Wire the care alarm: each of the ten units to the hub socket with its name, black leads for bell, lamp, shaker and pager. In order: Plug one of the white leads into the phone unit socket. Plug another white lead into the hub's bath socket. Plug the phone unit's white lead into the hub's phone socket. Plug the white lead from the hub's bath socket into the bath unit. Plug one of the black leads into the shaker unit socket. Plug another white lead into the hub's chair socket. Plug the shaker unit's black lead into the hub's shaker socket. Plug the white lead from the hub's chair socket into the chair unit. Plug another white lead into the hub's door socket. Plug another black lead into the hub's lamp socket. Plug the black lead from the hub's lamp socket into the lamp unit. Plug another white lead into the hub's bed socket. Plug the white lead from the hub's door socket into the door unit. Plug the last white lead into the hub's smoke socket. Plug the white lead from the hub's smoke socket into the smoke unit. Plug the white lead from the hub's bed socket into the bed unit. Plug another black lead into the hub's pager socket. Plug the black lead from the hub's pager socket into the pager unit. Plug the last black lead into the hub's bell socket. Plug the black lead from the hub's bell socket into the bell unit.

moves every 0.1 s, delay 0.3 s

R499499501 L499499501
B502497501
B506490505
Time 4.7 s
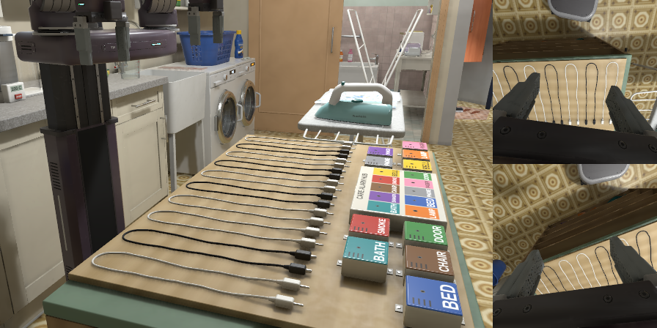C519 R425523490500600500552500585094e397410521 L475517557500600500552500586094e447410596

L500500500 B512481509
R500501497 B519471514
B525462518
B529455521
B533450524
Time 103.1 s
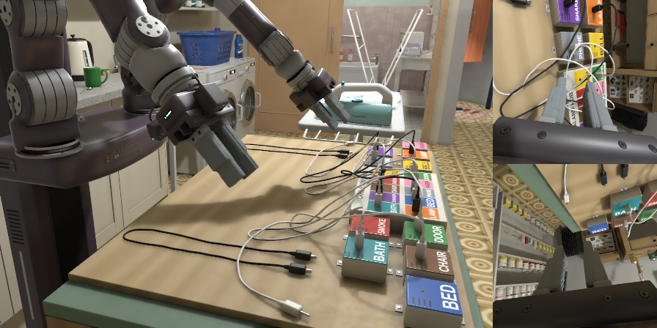C519 R500549382561570463551500586026e424465439 L559558508568573503570436468026e467478532

L512501562472459493500
L513504561472461492500
L513507560472463492500
L514512559473465491500
L515518556474467491500
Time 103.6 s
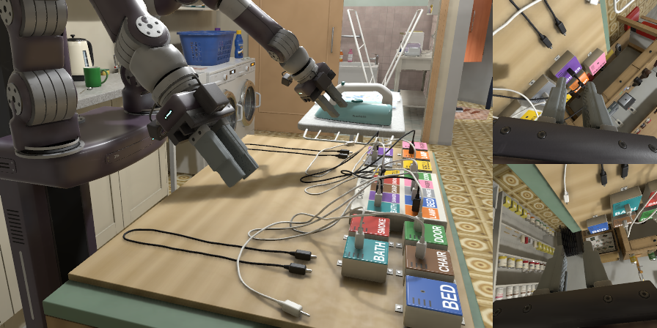C519 R500549382561570463551500586026e424465439 L565558536568571515558434549026e467482540

L515531545474469491500
L515541532474471491500
L511539519474472492500
L507529509476475493500
L502515502485484495500
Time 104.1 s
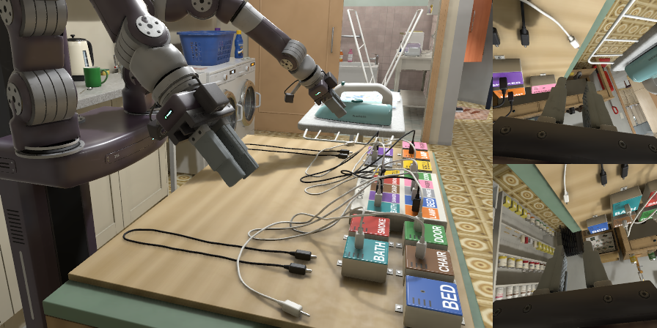C519 R500549383561570463551500586026e424465439 L573567564568571521505467594026e474492549

hold
L499499500499499499500
hold
L500501500500499500500
L503503499500493500500
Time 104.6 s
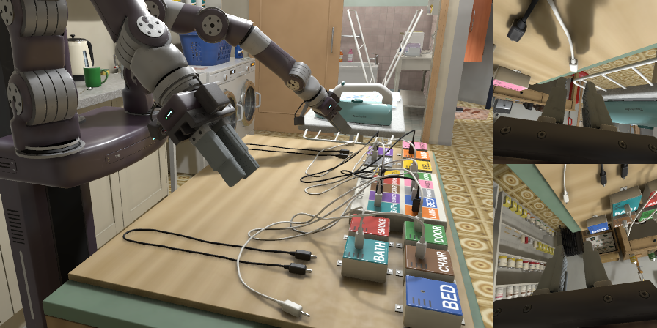C519 R500549383561570463551501586026e424465439 L577580569567571522470499595026e478504552

L506506498500488500500
L509510499500491499500
L509513502
L506515504
L502515503500500500500
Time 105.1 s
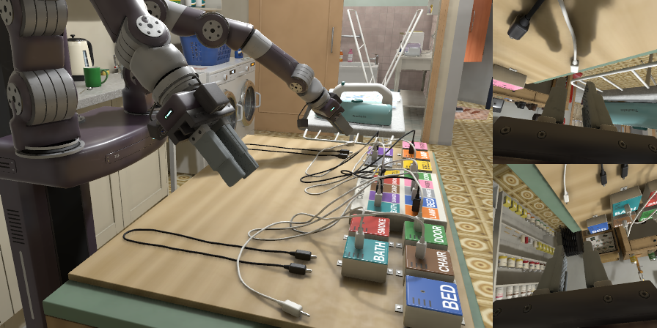C519 R500549383561570463551501586026e424465439 L578581569565571527461500592026e479509550

L500513501
L499509500
L499505499
L499502500
hold
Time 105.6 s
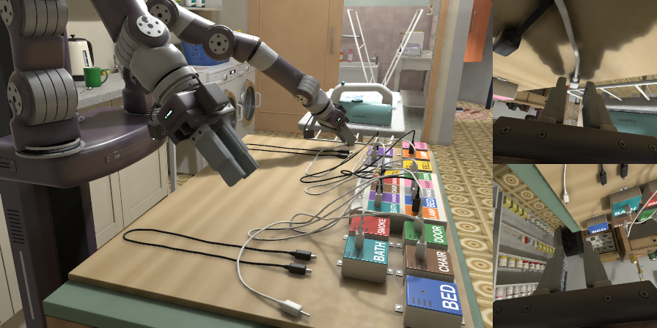C519 R500549383561570463551501586026e424465439 L581589570564571529458500591026e483516550

hold
L499502500499500500474
hold
hold
hold
hold
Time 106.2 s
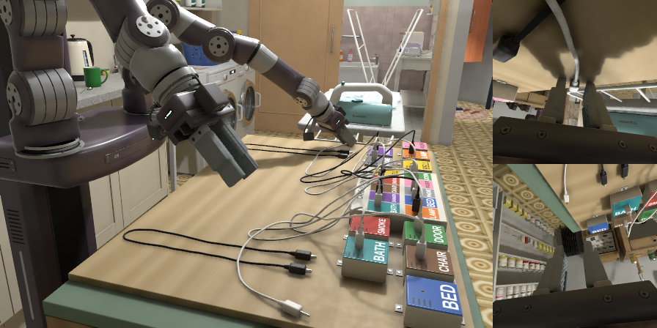C519 R500549383561570463551500586026e424465439 L581590570565570530458500591012e483517550

hold
L490493494
L481483490501502501500e485478496
L482467490508511504500e486462496
L486456490516520508500
L488451481520525510500
L488454469521527511500
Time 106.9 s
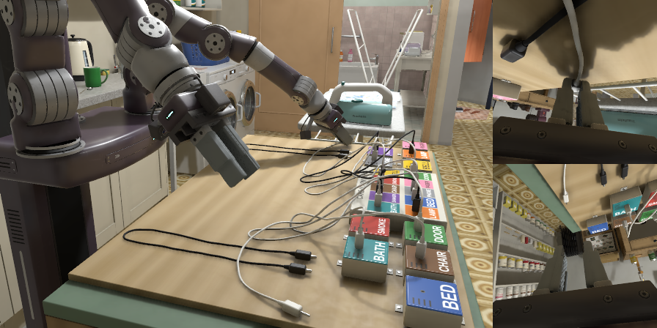C519 R500549383561571463551501586026e424465439 L577586567565570529461498592011e478509549

L488462456521529510500
L488473447521530509500
L489481441521532509500
L490486438521533509500
L490490438521535507500
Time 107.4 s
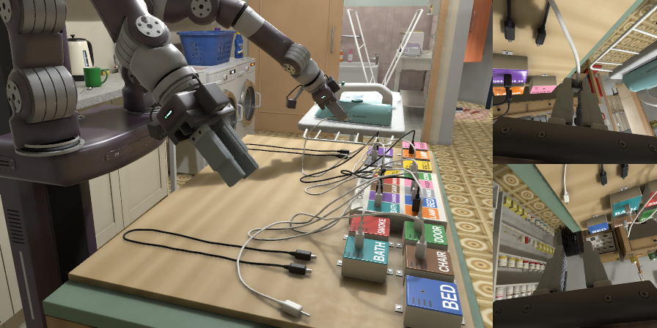C519 R500549383561570463551501586026e424465439 L571564552565572524509461592011e471489543

L490492437521537506500
L490494437522538505500
L491495436522539504500
L491496436522541503500
L491496436522541502500
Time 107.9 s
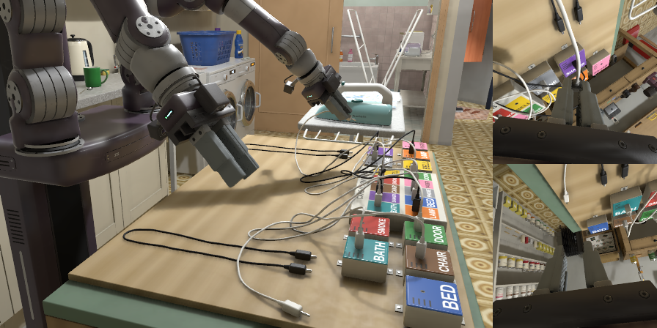C519 R500549382561570463551501586026e424465439 L566559520567573512561437548012e470483533

L490497436522542500500
L490497436521542498500
L490497437521542496500
L491497436521541495500
L491498436521540493500
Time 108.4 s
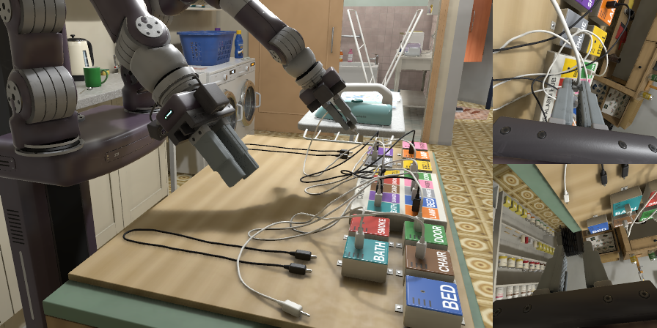C519 R500549382561570463551501586026e424465439 L562557490566575496572435478012e471481524

L491498437521540492500
L490498437520539490500
L490498437519538489500
L491499437519537488500
L491500440519536487500
